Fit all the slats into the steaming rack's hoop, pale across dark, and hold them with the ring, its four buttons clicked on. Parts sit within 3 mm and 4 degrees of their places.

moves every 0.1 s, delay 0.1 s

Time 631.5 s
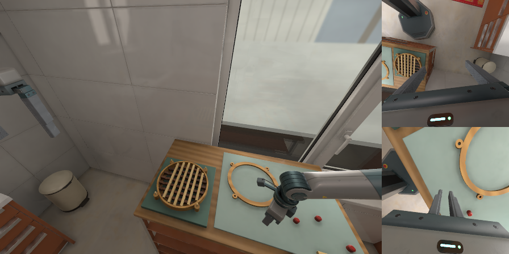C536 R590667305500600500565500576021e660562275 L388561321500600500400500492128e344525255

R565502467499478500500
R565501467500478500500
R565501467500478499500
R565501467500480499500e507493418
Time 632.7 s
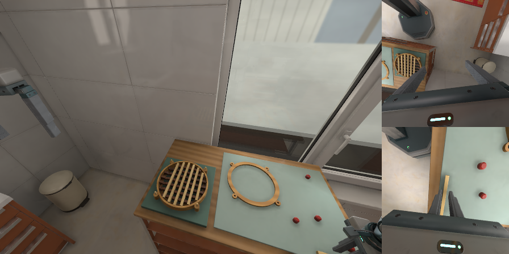C536 R640674282500600500527500596021e668555220 L388561322500600500400500492128e344525256

hold
hold
hold
hold
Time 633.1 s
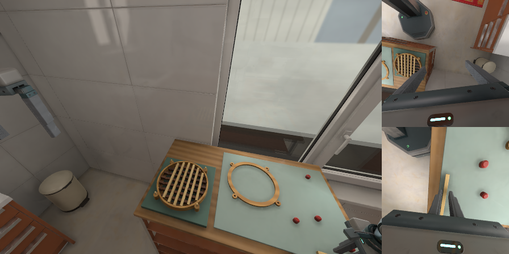C536 R640674281500600500527500596021e668555220 L388561321500600500400500492128e344525256

R499499499
hold
hold
R499499499
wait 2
R499505500
R499509499
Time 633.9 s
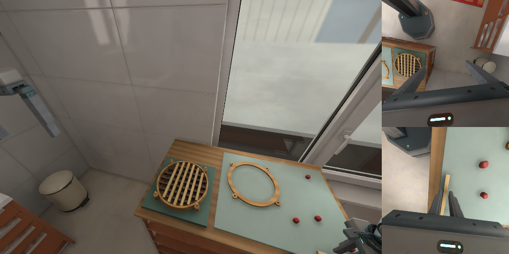C536 R640674282500600500527500596021e668555220 L388561321500600500400500492128e344525256

R499512499
R499511499
hold
hold
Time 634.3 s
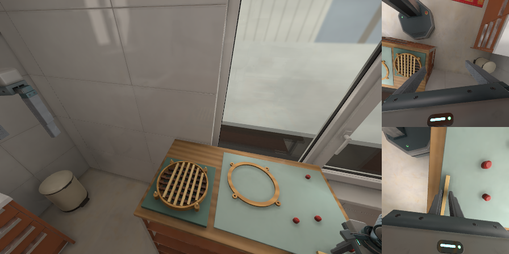C536 R640678281500600499527500596021e668556223 L388561321500600500400500492128e344525256

R500501499
hold
R500500499501500500479
hold
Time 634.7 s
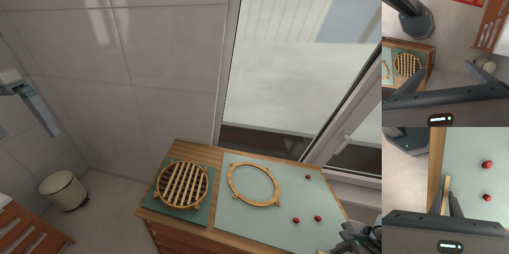C536 R640678282500600500527500596020e668556223 L388561321500600500400500492128e344525256

hold
hold
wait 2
R499487499
R496475501
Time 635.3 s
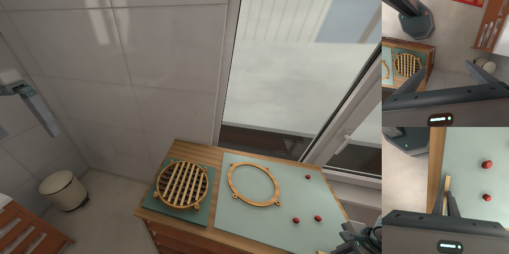C536 R640678281500600500527500596011e668556222 L388561321500600500400500492128e344525256

R481466507500499500500
R464466515500497500500
R447473523500494500500
R438482528499491500500
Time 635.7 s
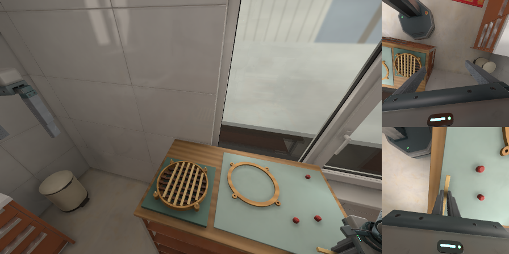C536 R633669285500600501525499597011e668555224 L388561321500600500400500492128e344525256

R433490530500487500500
R431493530500484501500
R430494530500482501500
R430494529500480501500
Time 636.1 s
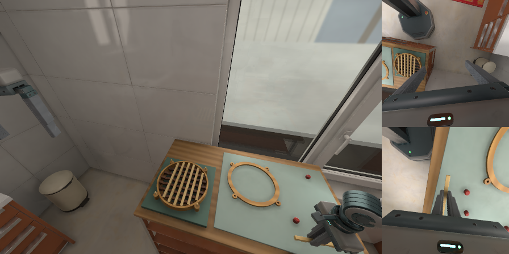C536 R612665294500600500511500599011e668559247 L388561321500600500400500492128e344525256

R430494529500479500500e478511593
R430494530500478500500e472509593
R431494530500478500500e465506592
R431494530500478501500e457505588
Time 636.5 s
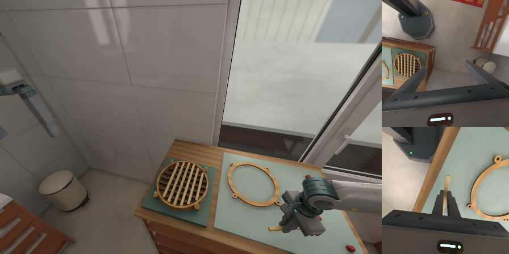C536 R590663304501600500488500599011e659562277 L388561321500600500400500492128e344525256

R431494529500479501500e451504584
R431493530500479501500
R431494529500478500500
R431494529500478500500
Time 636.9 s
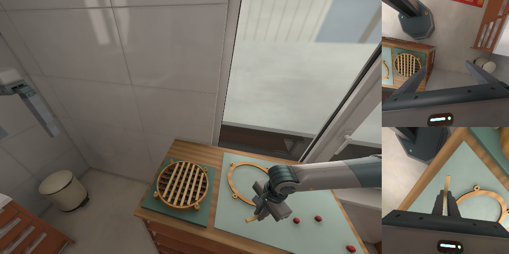C536 R565661314500600499461501592011e643563303 L388561321500600500400500492128e344525255

R431494529501478500500e437499562
R431494529501478501500e433496556
R431493530501478501500e432495550
R431493530500479501500
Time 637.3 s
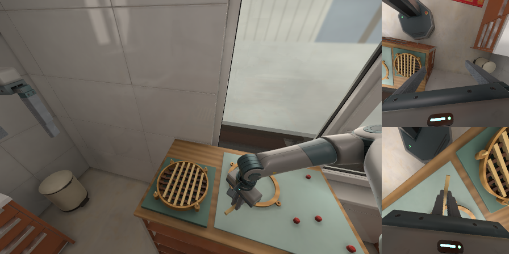C536 R545660322501600500442501582011e622563322 L388561321500600500400500492128e344525255

R431493530500479501500
R431494529500479501500
R432494529501478501500
R432494529501478501500
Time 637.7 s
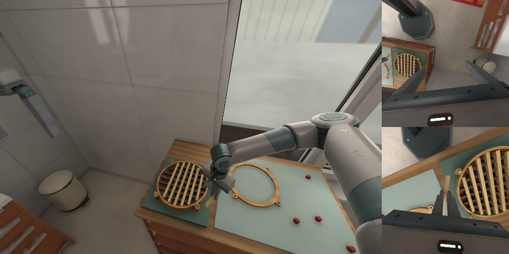C536 R523658332501600499425501566011e600562333 L388561321500600500400500492128e344525255

R432493530501478501500e431495521
R432493530500479501500
R432493530500480501500
R432493530501481501500
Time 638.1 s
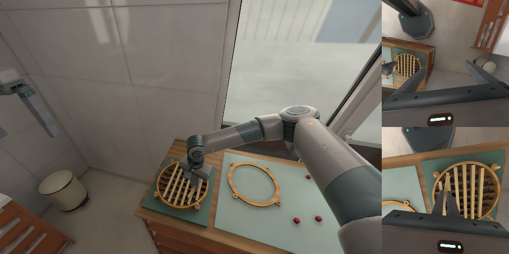C536 R498656343500600499410501543011e578560339 L388561321500600500400500492128e345524255

R432495529501484501500
R433498528501487500500
R437508527501491500500
R445519524
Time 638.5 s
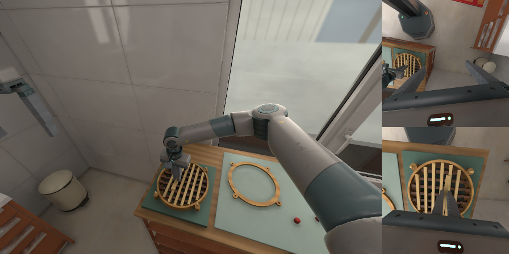C536 R479655352501600499404501529011e556562340 L388560321500600500400500492128e345524255

R462527517501497501500
R479527509
R493519504
hold
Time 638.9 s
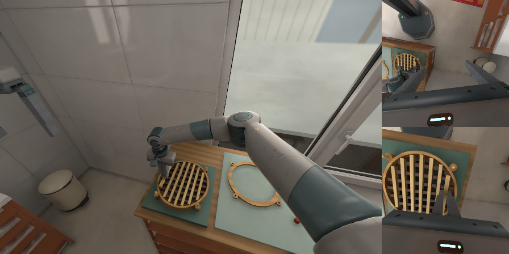C536 R466663357500600499403500525011e545569338 L389561321500600500400500492128e345524255

hold
hold
hold
hold
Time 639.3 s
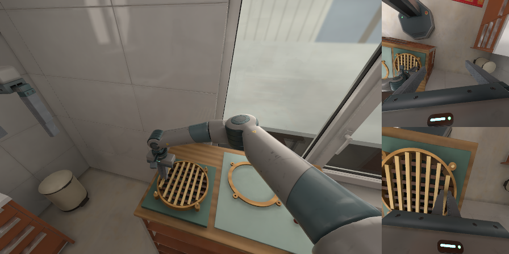C536 R466664357500600500403500525011e545570338 L389560321500600500400500492128e345524255

hold
R502499499
R503499499
R503499499
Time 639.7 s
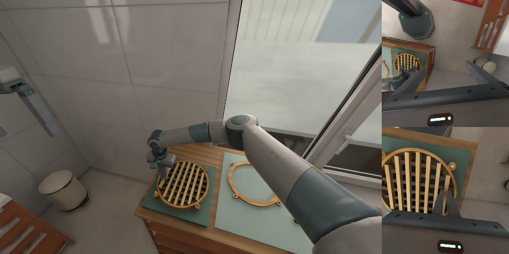C536 R466664357500600500403500525011e545570338 L389560321500600500400500492128e345524255

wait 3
R501499498
R501501498
R501503498501501500500
R501505498
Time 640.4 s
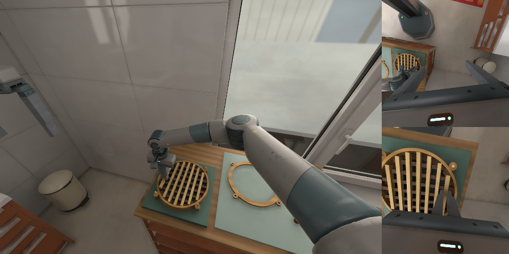C536 R467665357500600500403500525011e545570338 L389560321500600500400500492128e345524255

R501506498
R501506498500500500500
R501506499
R501506499
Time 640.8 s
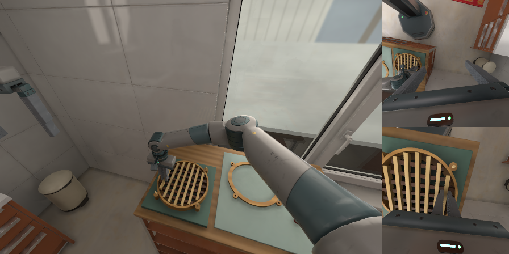C536 R467667357500600500403500526011e545571338 L389560321500600500400500492128e345524255

R501506499
R501507499
hold
R501503499
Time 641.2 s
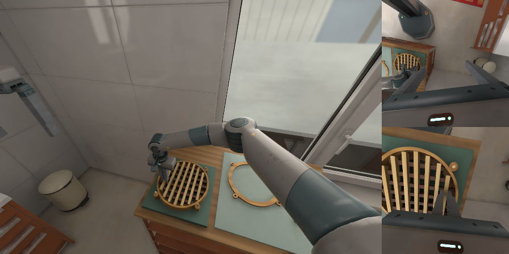C536 R466669357500600500403500526011e545573337 L389560321500600500400500492128e345524255

hold
hold
hold
hold
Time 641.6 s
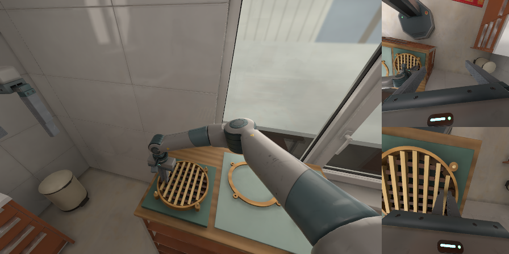C536 R466670357500600500403500526011e545573337 L389561321500600500400500492128e345524255

R501499499501500500510
R501499499501500500508
hold
R501499500500500500500
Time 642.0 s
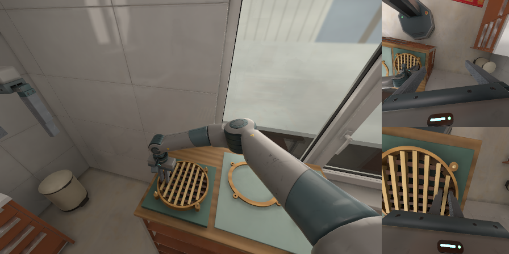C536 R466670357500600501403500526019e545573337 L389560321500600500400500492128e345524255

R501497499
R503487499
R509478500
R528477503
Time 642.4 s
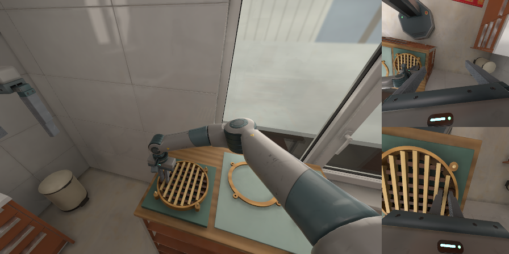C536 R467668357500600500403500526019e546571338 L389561321500600500400500492128e345524255

R548482504500499500511
R564490506
R570496506500498500500
R572500507500497500500e560492499
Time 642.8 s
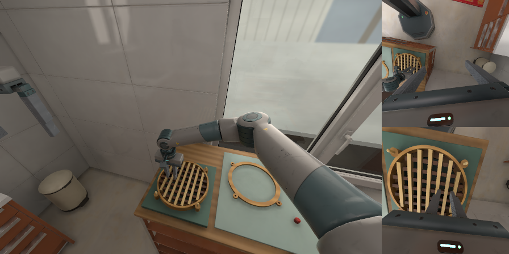C536 R481663359500600501403500525030e563567340 L389560321500600500400500492128e345524255

R572501506
R572501506499497500500
R573502506
R573501507499497500500
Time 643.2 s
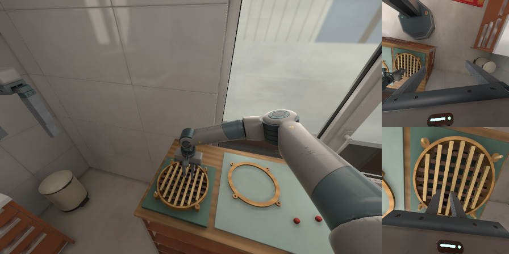C536 R504664362500600501402500522030e583565338 L388561321500600500400500492128e344525255

R573502507
R573501507500497499500
R573502506e551495481
R573501506500497499500e550494479
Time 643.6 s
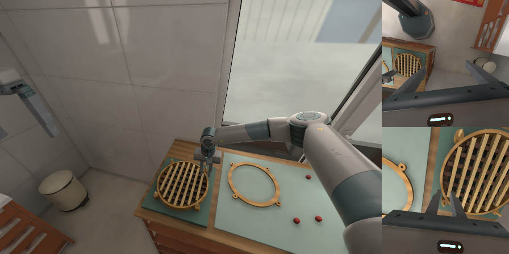C536 R527665364500600500402500519030e602564332 L388561321500600500400500492128e344525255

R572503506e548496477
R568510506500498500500e543502477
R561518505e534506480
R543523503
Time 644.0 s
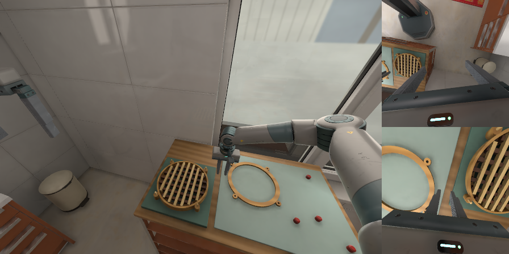C536 R549667367500600500401500517030e616564325 L388561321500600500400500492128e344525255

R525522502
R510515500
hold
R501502499
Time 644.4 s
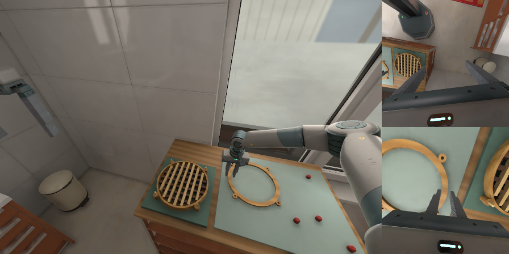C536 R557673368500600500401500516030e619566323 L388561321500600500400500492128e344525255

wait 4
R500499499
hold
R500499499
hold
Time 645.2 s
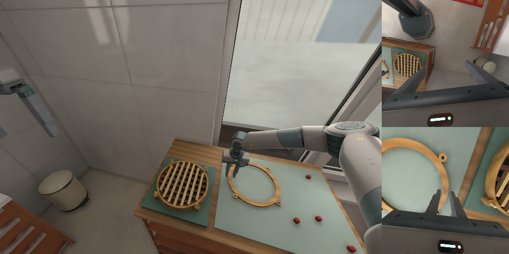C536 R557674368500600500401500516030e619566323 L388561321500600500400500492128e344525255

hold
R500507499
R500514499500499500500
R500518499
R501517499
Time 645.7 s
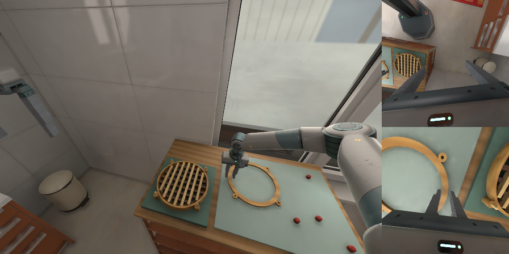C536 R557677368500600500401500516030e618568324 L388561321500600500400500492128e344525255

R501511499
hold
hold
hold
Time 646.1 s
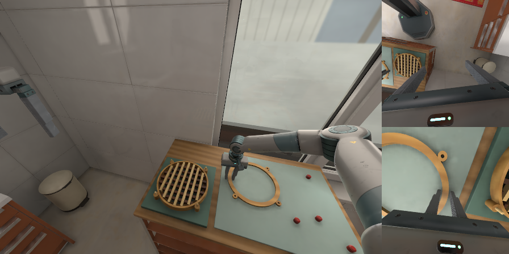C536 R557680368500600500401500515030e617570324 L388561321500600500400500492128e344525255

R500500499500500500470
hold
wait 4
R500494499
R500488499
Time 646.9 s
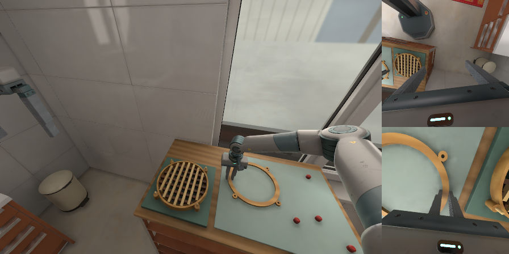C536 R557680368500600500401500515020e617570324 L388561321500600500400500492128e344525255

R499474499
R495463499
R482456499
R468457498499501499500
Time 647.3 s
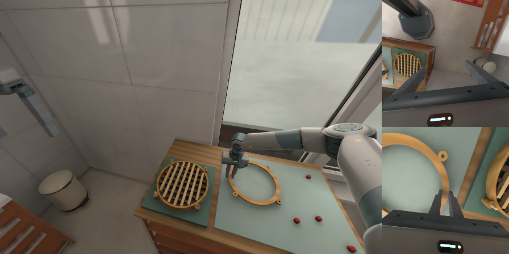C536 R555671368500600500401500516020e618565324 L388561321500600500400500492128e344525255

R454465498
R445474498500502499500e461489522
R440484497e455495523
R437489497500502500500e450498523
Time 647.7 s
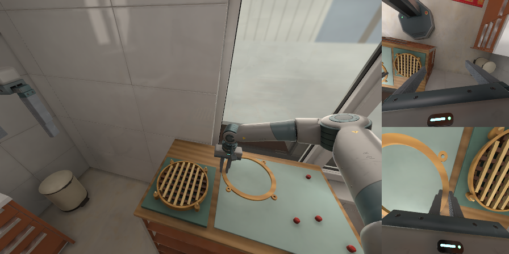C536 R542662367501600500402501517020e608561330 L388561321500600500400500492128e344525255

R437493497500502500500e447500522
R436494497
R437495497500502499500
R437495497
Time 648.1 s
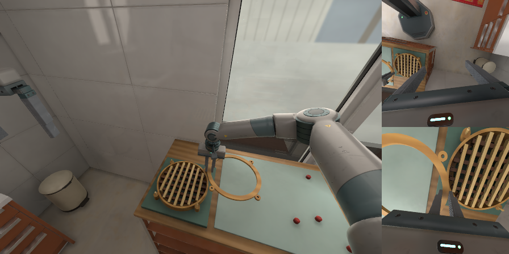C536 R521660367501600500402501519020e592561336 L388561321500600500400500492128e344525255

R437496497500502499500
R437496497501502500500
R436496497501502500500
R437496496501502500500
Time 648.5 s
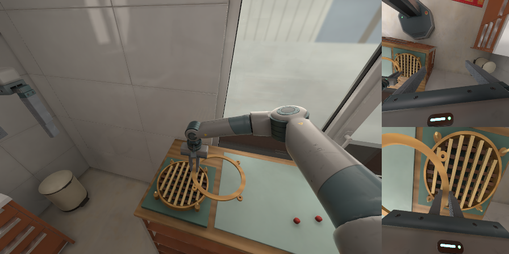C536 R498659366501600500402502522020e573563339 L388561321500600500400500492128e344525255

R437495496500502499500
R437495496500502499500
R436495497
R438497497
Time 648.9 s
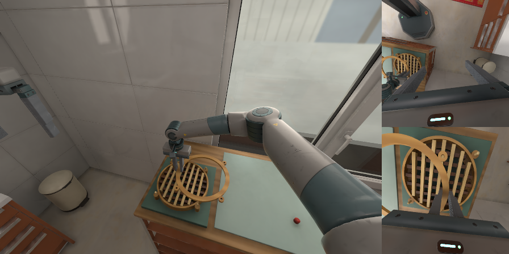C536 R477658365502600499403503524020e553564340 L389561321500600500400500492128e345525255

R444501497501501500500
R453506497
R469510498
R484511498
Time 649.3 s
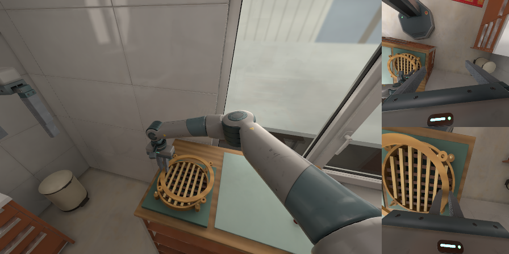C536 R462659364503600499403503525020e537568336 L389561321500600500400500492128e345525255

R495508499
hold
hold
hold
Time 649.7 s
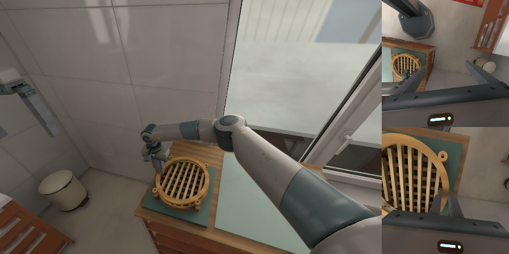C536 R459662364502600500403502525020e535569336 L389561321500600500400500492128e345524255

hold
R501499499
R502501499499500500500
R502503499
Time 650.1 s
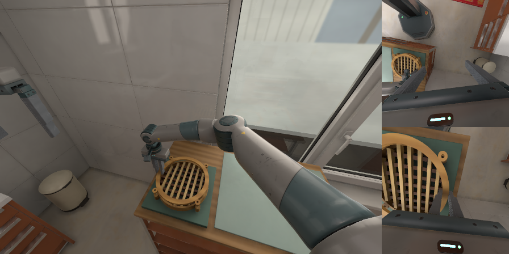C536 R459662364502600500403502525020e535569336 L389561321500600500400500492128e345525255

R502505499
R502505499
R501506498
R501506498
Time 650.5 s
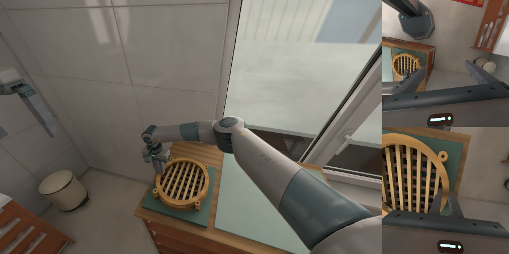C536 R459664364502600499403502525020e535571335 L389561321500600500400500492128e345525255

R501506499
R502506499
R502506499
R502507499
